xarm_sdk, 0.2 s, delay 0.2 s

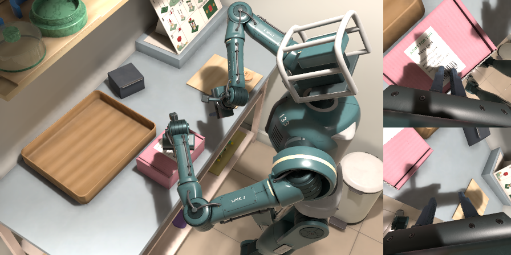R 373 -177 1009, 47 -40 -79, 38 -71 59, 50. L 457 6 940, 6 -27 -96, -98 -20 -1, 15. Base. Camera 228 968 2290, 12 -62 -77, -98 -20 1
right.set_servo_cartesian([372.8, -177.1, 1009.3, 143.2, -10.3, 36.0])
right.set_gripper_position(386)
left.set_servo_cartesian([457.1, 5.6, 939.5, -179.6, -16.2, -78.4])
left.set_gripper_position(117)
base.move(0.0, 0.0, 0.0)

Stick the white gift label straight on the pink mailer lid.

right.set_servo_cartesian([373.0, -177.0, 1009.2, 143.2, -10.3, 36.0])
left.set_servo_cartesian([468.6, 34.9, 980.6, -179.8, -15.7, -74.7])
left.set_gripper_position(217)
base.move(0.1, 0.1, 0.0)
